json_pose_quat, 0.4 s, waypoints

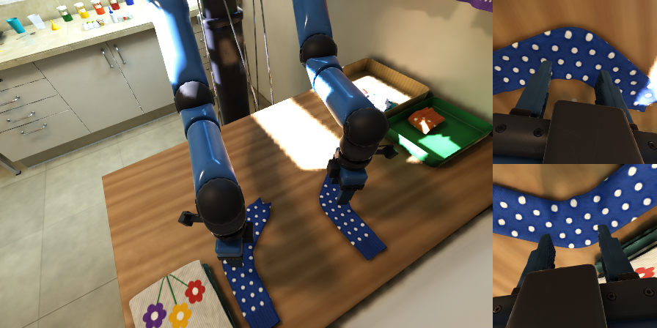R 676 -309 57, 0 0 -100, 89 -45 0, 54. L 659 2 58, 0 0 -100, -89 46 0, 54. Base. Camera 876 -327 601, -60 21 -77, 43 90 -8
{"right": {"position": [0.676, -0.309, 0.057], "rotation": [0.000, -0.852, -0.523, 0.000], "gripper": 0.054}, "left": {"position": [0.659, 0.002, 0.058], "rotation": [0.001, 0.522, -0.853, 0.002], "gripper": 0.054}, "base": [0.000, 0.000, 0.000]}

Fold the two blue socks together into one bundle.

{"right": {"position": [0.675, -0.306, 0.015], "rotation": [0.001, -0.852, -0.524, 0.001]}, "left": {"position": [0.662, 0.004, 0.016]}}
